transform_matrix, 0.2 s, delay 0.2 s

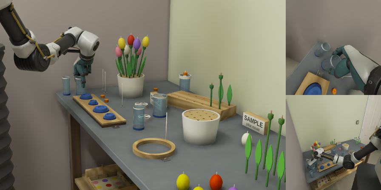R 578 -170 54, 3 -3 -100, 72 70 0, 38, tips 15 21 124, 24 74 125, 6 73 125, -10 41 58, -22 41 53. Base. Camera -975 -1005 523, 90 32 -29, 34 -94 1
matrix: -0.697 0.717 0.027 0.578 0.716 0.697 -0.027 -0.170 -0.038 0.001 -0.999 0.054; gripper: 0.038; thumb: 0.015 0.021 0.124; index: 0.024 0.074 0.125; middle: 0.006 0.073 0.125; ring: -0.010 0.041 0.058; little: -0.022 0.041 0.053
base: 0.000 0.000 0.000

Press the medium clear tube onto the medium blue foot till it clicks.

matrix: -0.722 0.692 0.027 0.566 0.691 0.722 -0.025 -0.178 -0.037 0.000 -0.999 0.086; gripper: 0.023; thumb: 0.018 0.050 0.115; index: 0.022 0.058 0.121; middle: 0.006 0.059 0.121; ring: -0.010 0.042 0.056; little: -0.022 0.042 0.052
